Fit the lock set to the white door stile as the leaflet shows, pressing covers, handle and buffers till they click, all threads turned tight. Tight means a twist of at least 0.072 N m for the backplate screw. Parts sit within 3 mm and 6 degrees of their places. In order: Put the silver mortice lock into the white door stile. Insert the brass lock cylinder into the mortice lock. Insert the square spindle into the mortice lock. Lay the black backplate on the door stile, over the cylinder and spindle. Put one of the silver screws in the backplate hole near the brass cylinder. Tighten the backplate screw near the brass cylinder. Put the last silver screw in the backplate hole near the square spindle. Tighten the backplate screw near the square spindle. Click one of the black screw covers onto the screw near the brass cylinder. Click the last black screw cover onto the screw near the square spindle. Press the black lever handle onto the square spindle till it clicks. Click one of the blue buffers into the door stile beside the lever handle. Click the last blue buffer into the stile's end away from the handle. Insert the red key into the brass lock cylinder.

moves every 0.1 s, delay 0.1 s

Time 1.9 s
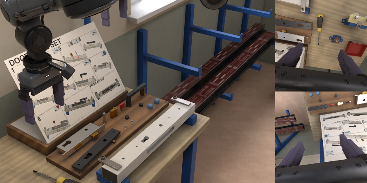C531 R479624588500600500443500418094e566592572 L439640462500600500443500418094e479540409

hold
B500498495
B499494483
B499489466
B498484451
B497480441
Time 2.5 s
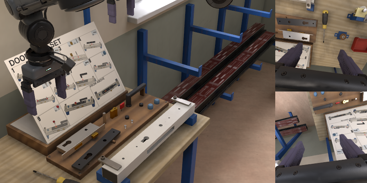C531 R488624598500600500437500422094e571592575 L439640475500600500437500422094e476540417

B497478436
B497478435
B497480438
B497483447
B498486459
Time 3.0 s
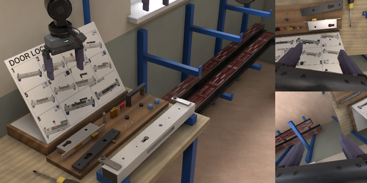C531 R522624628500600500420500440094e597592585 L445640521500600500420500440094e466540454

B499491474
hold
hold
hold
hold
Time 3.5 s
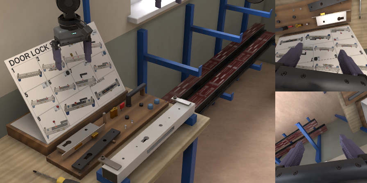C531 R532624633500600500416500445094e606592587 L448640532500600500417500445094e465540468

hold
hold
L504498498500505500460
L510497494500511500460
L519502488500520500460
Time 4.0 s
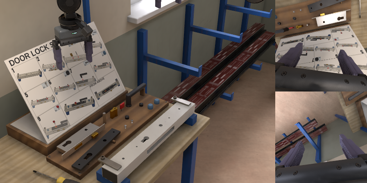C531 R532624634500600500416500445094e606592587 L449639531500600500414500450094e465540467

L526508484500529500500
L529512482500533500469
L528513483500535500500
L526514484500535500500
L525514485500535500500
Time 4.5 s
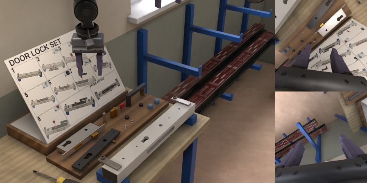C531 R532624634500600500416500445094e606592587 L464645522500600500400500506052e467537460

L525514485500535500500
L524514486500535500500
L523514486500535500500
L523514486500535499500
L523515486500535499500
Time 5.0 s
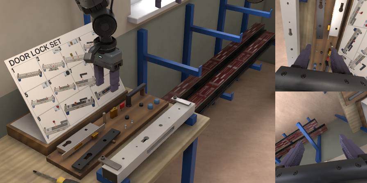C531 R532624634500600500416500445094e606592587 L477653514500600500426500567052e469537456

L523516487500535500500
L523516486500535500500
L523516486500535500500
L523517486500535500500
L523518487500535500500
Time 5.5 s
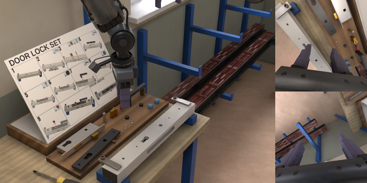C531 R532624634500600500416500445094e606592587 L490662506500600500485500599052e470540455

L524519486500536500500e500508502
L524520485501535500500e501509503
L521520487501530500500
L518519489500525500500
L511515493500518500500
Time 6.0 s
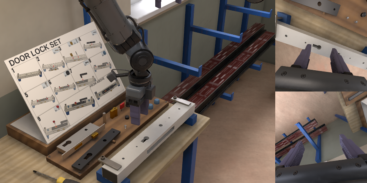C531 R532624634500600500416500445094e606592587 L503673499500600500546500589052e471546456

L505510497500511500500
L502505499
L501501500
hold
hold
